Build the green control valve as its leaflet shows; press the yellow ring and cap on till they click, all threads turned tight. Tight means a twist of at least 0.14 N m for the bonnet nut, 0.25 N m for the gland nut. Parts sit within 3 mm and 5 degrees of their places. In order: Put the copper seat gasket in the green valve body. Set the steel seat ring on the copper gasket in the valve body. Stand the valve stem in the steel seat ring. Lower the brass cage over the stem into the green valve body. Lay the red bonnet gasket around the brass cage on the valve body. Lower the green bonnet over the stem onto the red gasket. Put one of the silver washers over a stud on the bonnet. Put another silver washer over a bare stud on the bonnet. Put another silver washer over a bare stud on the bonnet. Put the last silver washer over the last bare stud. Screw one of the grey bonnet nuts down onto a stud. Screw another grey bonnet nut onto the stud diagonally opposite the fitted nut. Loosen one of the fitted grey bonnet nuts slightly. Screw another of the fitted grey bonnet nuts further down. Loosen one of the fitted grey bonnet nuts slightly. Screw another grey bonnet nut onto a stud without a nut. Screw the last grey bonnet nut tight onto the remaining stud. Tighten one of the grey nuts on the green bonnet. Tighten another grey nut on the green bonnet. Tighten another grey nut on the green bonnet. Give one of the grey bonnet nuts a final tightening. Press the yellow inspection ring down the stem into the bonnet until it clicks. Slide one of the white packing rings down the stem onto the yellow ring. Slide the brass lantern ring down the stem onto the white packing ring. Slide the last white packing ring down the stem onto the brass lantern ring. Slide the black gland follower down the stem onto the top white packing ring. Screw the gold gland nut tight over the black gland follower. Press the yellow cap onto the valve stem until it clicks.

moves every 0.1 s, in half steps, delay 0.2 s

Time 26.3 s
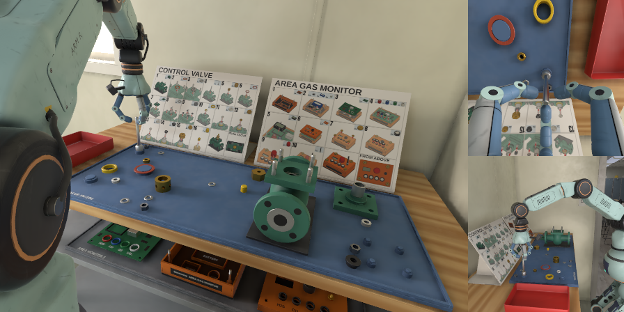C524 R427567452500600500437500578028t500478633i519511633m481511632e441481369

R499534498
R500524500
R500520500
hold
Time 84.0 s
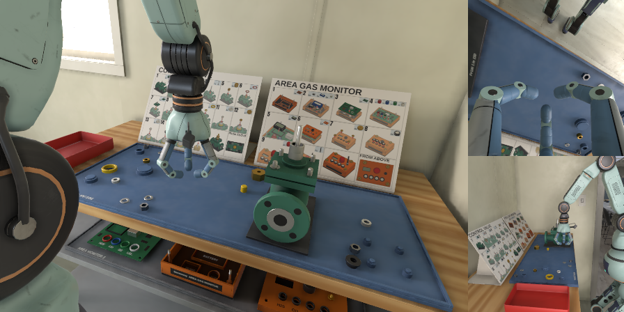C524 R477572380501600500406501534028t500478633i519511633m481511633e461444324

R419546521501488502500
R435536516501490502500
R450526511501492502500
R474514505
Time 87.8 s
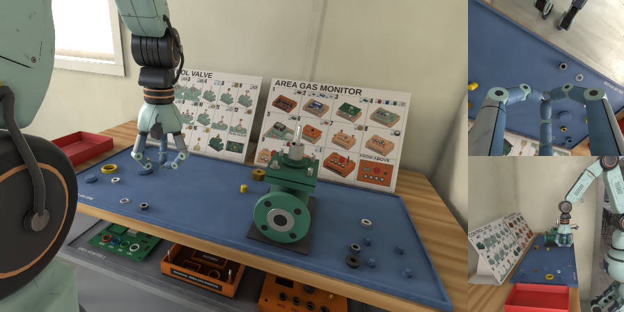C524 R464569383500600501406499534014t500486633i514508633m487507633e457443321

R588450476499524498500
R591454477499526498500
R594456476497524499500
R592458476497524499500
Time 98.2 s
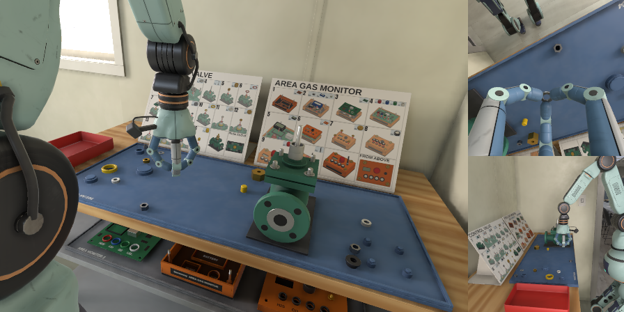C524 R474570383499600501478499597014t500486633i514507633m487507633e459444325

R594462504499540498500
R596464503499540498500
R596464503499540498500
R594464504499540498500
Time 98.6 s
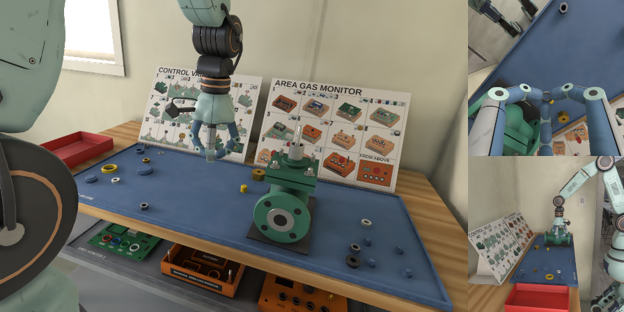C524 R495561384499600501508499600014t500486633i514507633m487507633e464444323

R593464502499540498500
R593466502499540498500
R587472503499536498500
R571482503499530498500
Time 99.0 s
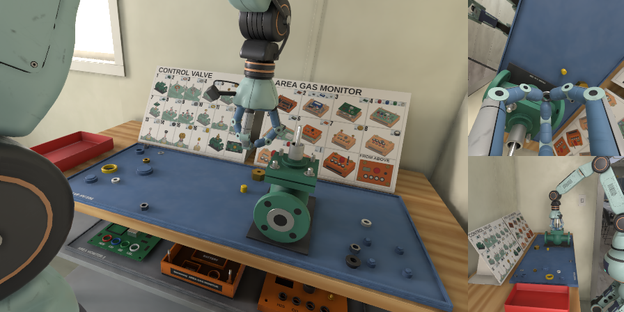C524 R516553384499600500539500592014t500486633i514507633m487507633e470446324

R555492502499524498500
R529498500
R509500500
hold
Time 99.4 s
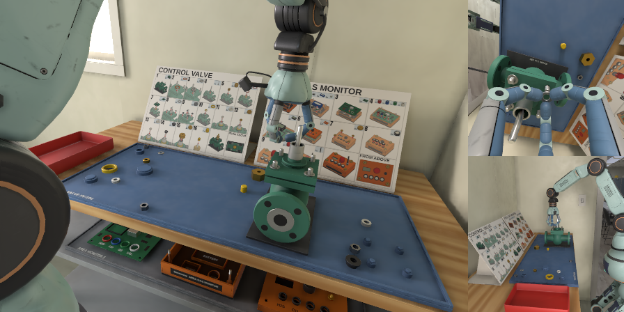C524 R530549385500600500557500582014t500486633i514507633m487507633e476449327

hold
hold
R499516503
R498532501
R500532500
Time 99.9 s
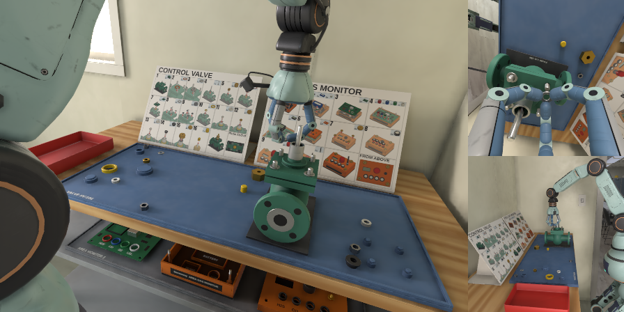C524 R530549385500600500557500582014t500486633i514507633m487507633e477449327

R500524500
R500520500i495497496
R500516500
hold
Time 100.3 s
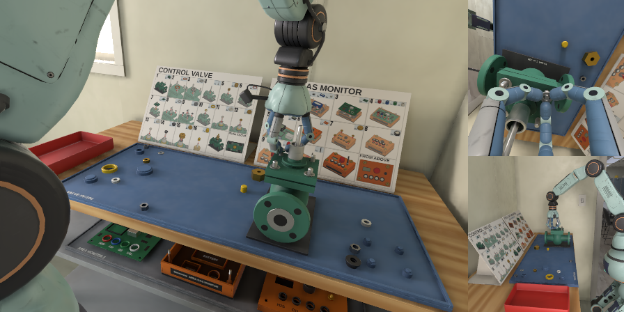C524 R530555385500600500557500582014t500486633i514507633m487507633e478451329

hold
hold
R500502500500502500500t500501499i497498498m502499498
Rt500499500i499500500m501500500
Rt500498500i502501500m498501500
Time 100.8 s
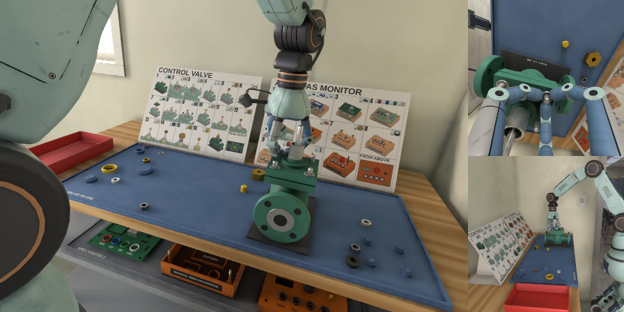C524 R530557385500600500557500582014t500486633i514507633m487507633e479451330

Rt500496500i504502500m496502500
Ri503502500
Rm498501500
Rt500499500m500501500
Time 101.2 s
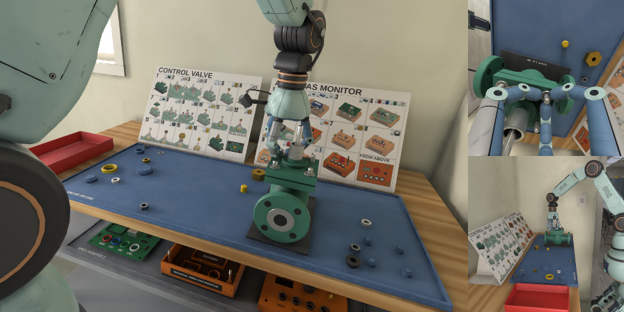C524 R530558385500600500557500582016t500484633i514508633m486508633e479451330

hold
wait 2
R500484500
R496470502t500497500i502502500m497501500
R481466515500510500500
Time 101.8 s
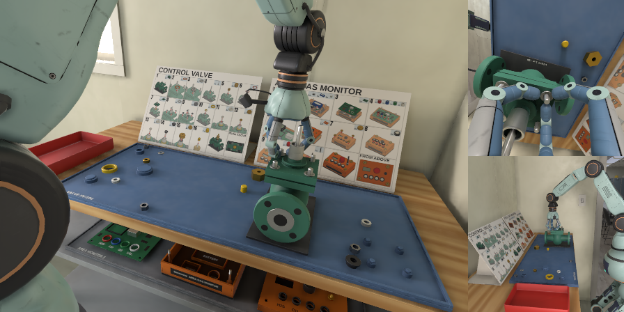C524 R530558385500600500558500582022t500481633i517509633m484510633e479451330

R463472530500524500500m498501500
R442490548500536500500
R426510559500544500500
R421524564500546500500
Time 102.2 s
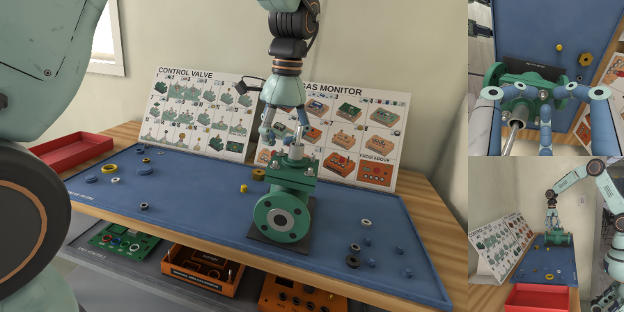C524 R526551388500600500564500576027t500478633i518511633m481510633e476450329

R421528564501546502500
R421530564501548502500
R421530564500548500500
R421532564500548500500
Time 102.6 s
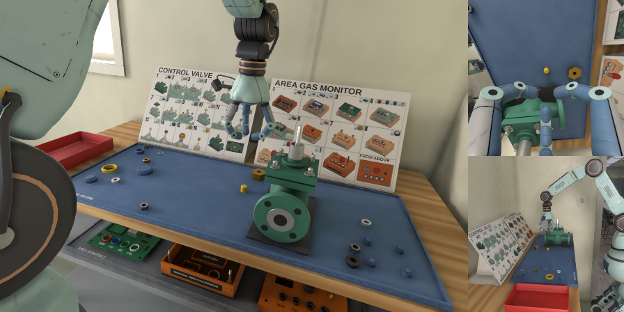C524 R509555402500600500587500550027t500478633i519511633m481511633e472452335

R422532561503546501500
R422532561503546501500
R423532563502548499500
R423534563500548500500
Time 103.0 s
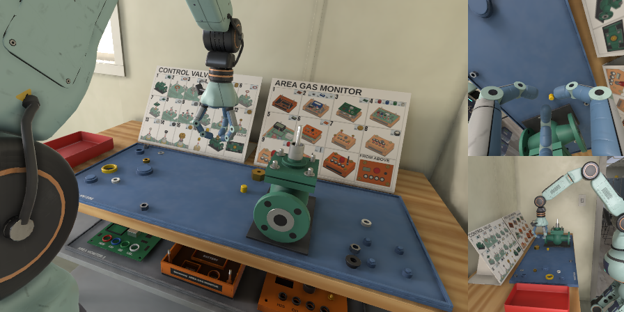C524 R492562416500600500599500516027t500478633i519511633m481511633e468456344

R421534564501548502500
R421534564503548501500
R422534561502546499500
R422536561500546500500
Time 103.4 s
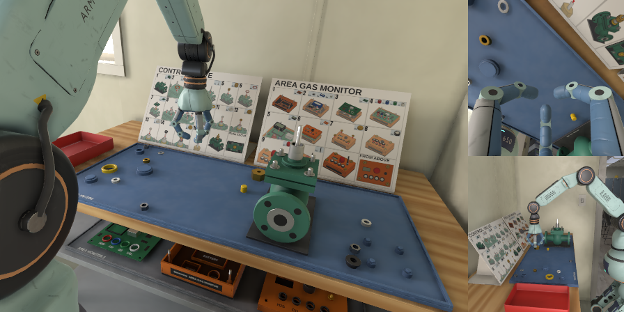C524 R474569430500600499598500480027t500478633i519511633m481511633e462464355

R423536563501548502500
R427536561503546501500
R432536554502542499500
R448534541502532499500
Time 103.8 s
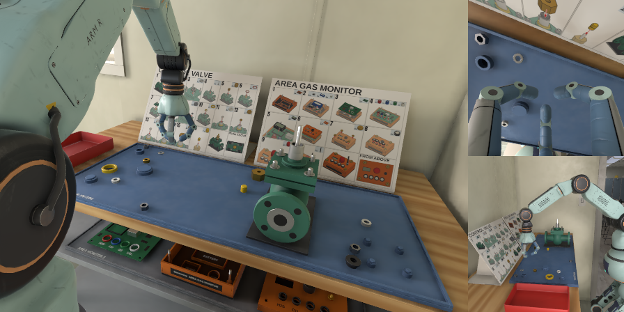C524 R457577444500600499584499446027t500478633i519511633m481511633e455476366

R463528530503524501500
R482516514
R495504504500504500500
hold
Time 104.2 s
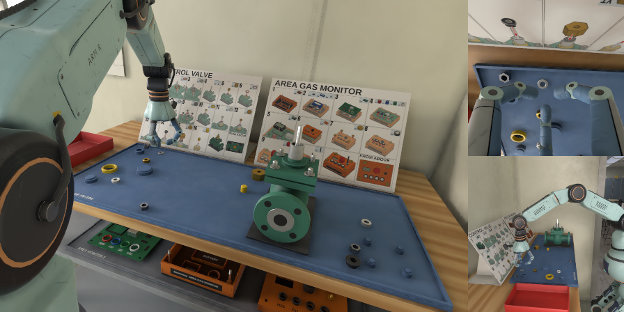C524 R445584453500600500568500427027t500478633i519511633m481511633e449487373

hold
R502520499
R503536501
R503536501
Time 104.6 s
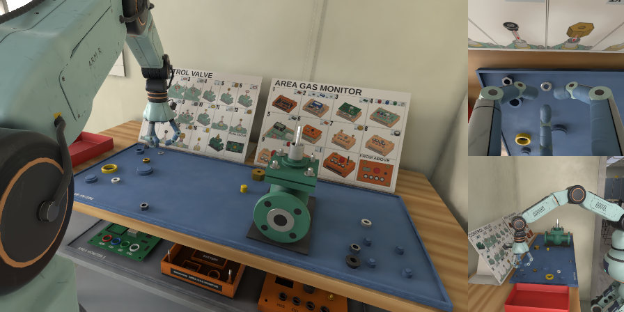C524 R444585454500600500567500425027t500478633i519511633m481511633e448488374

R500526500
R499514498
R500504500
hold
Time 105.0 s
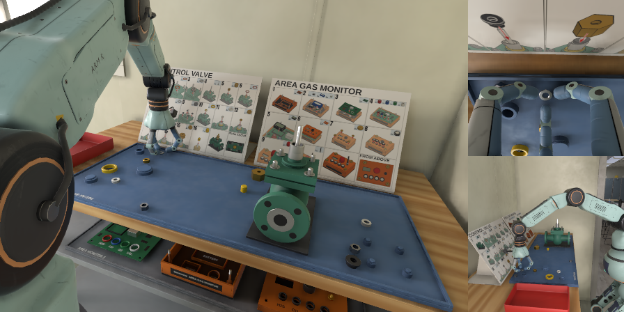C524 R445592454500600500567500425027t500478633i519511633m481511633e448492376

Rt500506500i496497500m504498500
hold
Ri496497500m504498500
Rt500504500i495497500m505497500
hold
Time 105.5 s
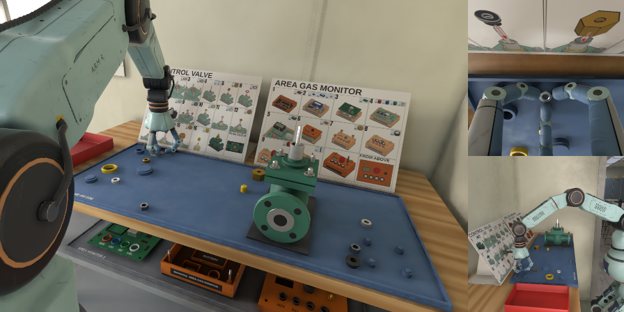C524 R445592454500600500567500425023t500481633i517510633m483510633e448492376

Rt500504500i495498500m505497500
Rt500500499i498499498m502499498
Rt500502497i495497496m505497496
Rt500503497
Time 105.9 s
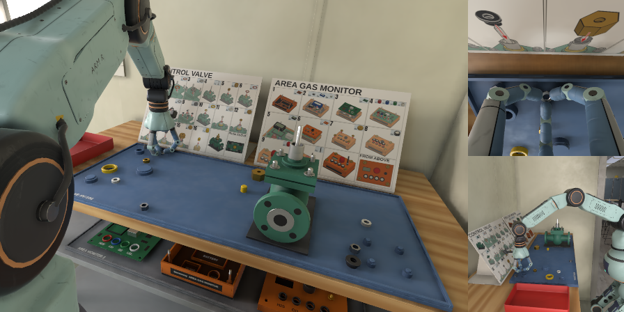C524 R445592454500600500567500425014t500486633i513507634m487508634e448492376

Rt500503498
Ri495498497
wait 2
R500488500
R502476499
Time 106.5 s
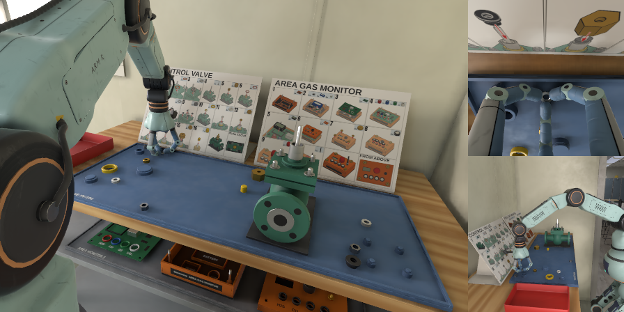C524 R445592454500600500567500425014t500485633i513507633m487507633e448492376

R508462494
R521454484500498500500
R544448467500496500500
R567450453500496500500
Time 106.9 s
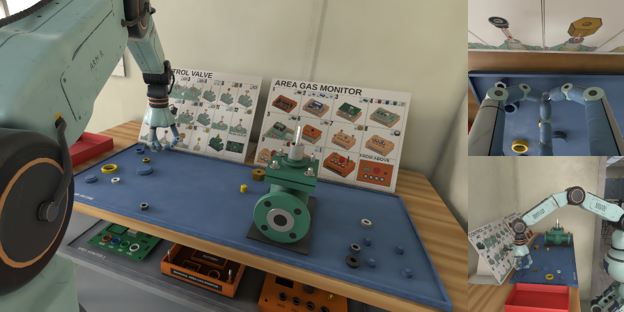C524 R445588453500600500567500425014t500485633i513507633m487507633e449489374

R577450446500496500500
R578452443498496501500
R579454441498494501500
R580456443
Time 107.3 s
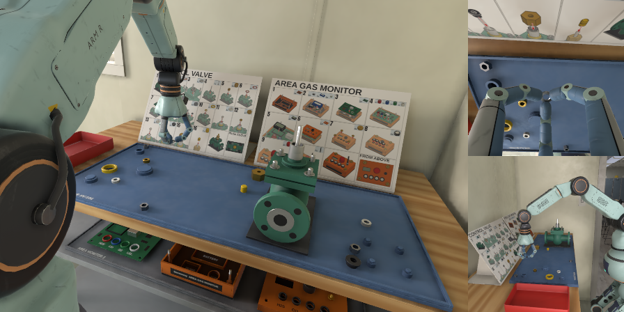C524 R458576444500600501569501428014t500485633i513507633m487507633e455475366

R580456443499496498500
R580456443497494499500
R580456443498494501500
R581456442
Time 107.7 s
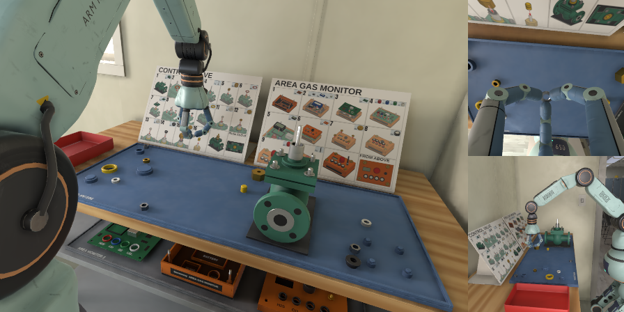C524 R474568433500600501571501430014t500485633i513507633m487507633e463464355

R581456440499496498500
R578458443499494498500
R580456443497494499500
R580458443498496501500
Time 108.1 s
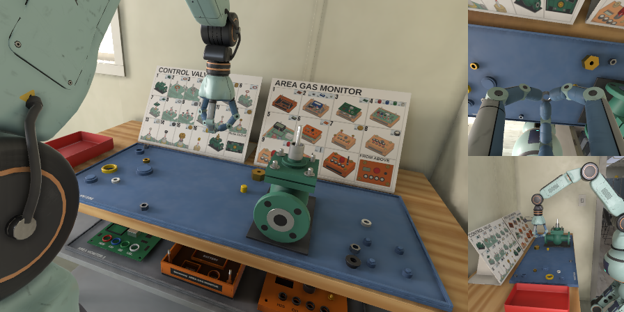C524 R491558420500600501574501432014t500485633i513507633m487507633e468456344

R581458442500496500500
R580456443499496498500
R578456443497494499500
R580456443
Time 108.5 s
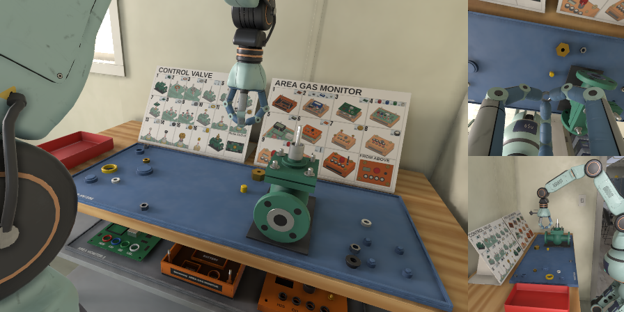C524 R511547405500600501577501436014t500485633i513507633m487507633e472451335

R581458442499496498500
R581458442499494498500
R581470440500494500500
R578488443500496500500
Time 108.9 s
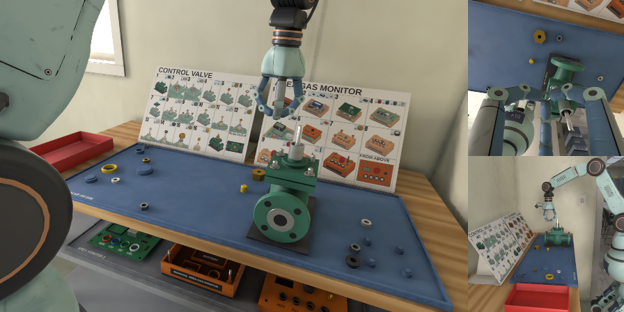C524 R529537392500600501579500439014t500485633i513507633m487507633e476449328

R560530458497496499500
R534568478
R514578492499498498500
R503560497
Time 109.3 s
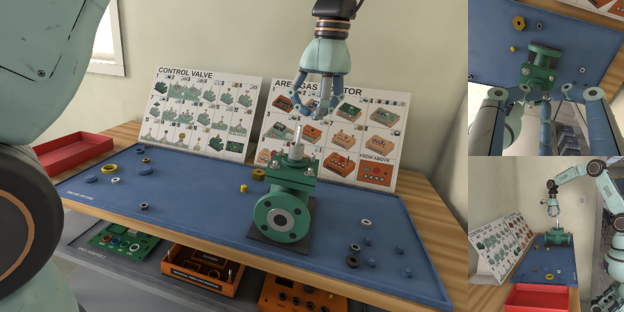C524 R545536380500600501581501442014t500485633i513507633m487507633e481450326

R499534498500498500500
hold
hold
hold
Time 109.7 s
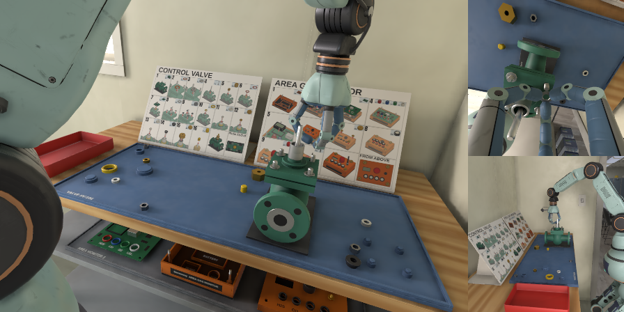C524 R547549379500600500582500443014t500485633i513507633m487507633e485453329

hold
R500516500
R500532500
R500532500
R500524500
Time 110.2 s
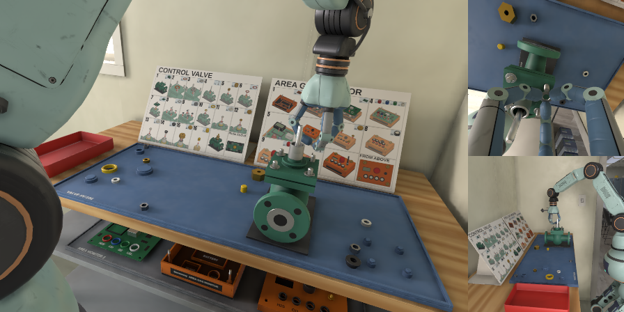C524 R547550379500600500582500443014t500485633i513507633m487507633e485453329

R500518500
R500518500
hold
R500504500
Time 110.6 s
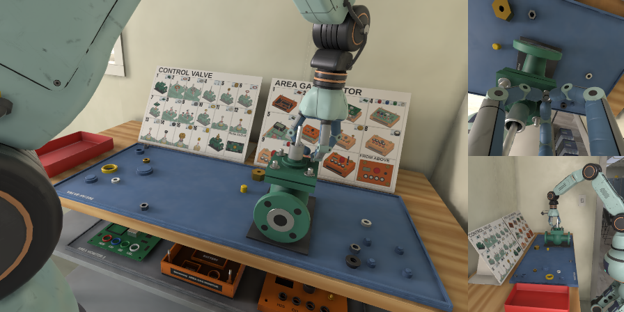C524 R547556379500600500582500443014t500485632i513507633m487507632e487455330

hold
hold
Rt500502499i497498498m503499498
Rt500501500i499500500m501500500
Rt500498500i502501500m498501500
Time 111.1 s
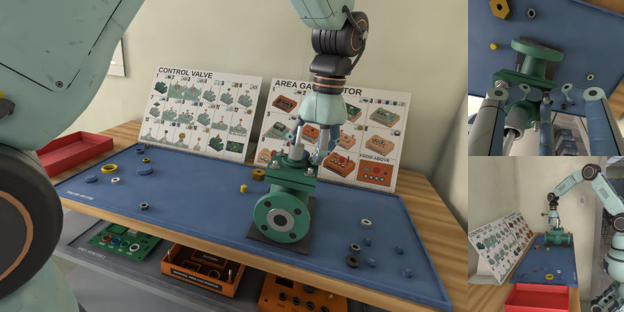C524 R547558379500600500582500443014t500485632i513507633m487507632e487455331

Rt500496500i503502500m497502500
hold
hold
Ri501501500
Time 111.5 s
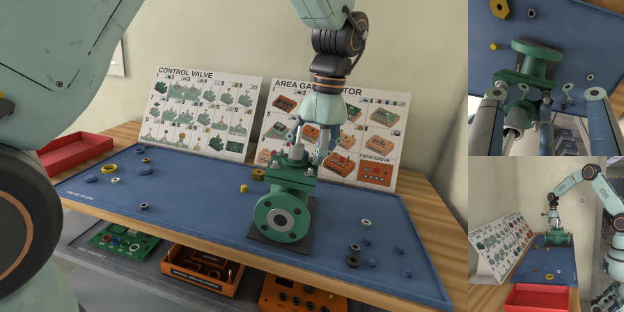C524 R547558379500600500582500443017t500483633i514508633m485508633e487455331

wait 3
R500488500
R500474500
R500466500
R500466500
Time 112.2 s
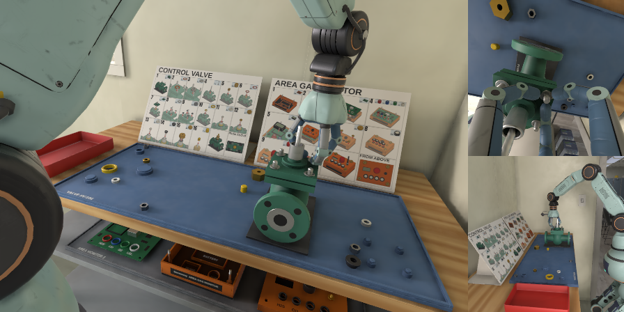C524 R547557379500600500582500443021t500481633i516509633m484509633e487455330

R500478500
hold
hold
hold
